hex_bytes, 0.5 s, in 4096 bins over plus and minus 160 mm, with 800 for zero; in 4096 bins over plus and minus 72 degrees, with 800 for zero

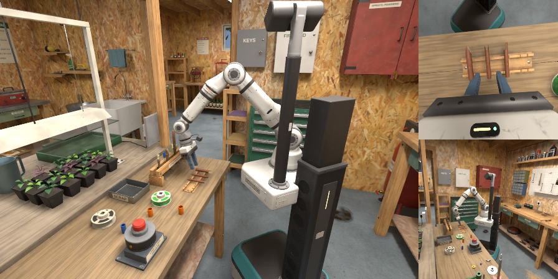R -89 545 1049, 27 96 -11, -36 -1 -93, 36. Base. Camera 1401, 0 35 94, 100 1 0

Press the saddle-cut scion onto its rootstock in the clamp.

81A80E81F812844804AB8800800800
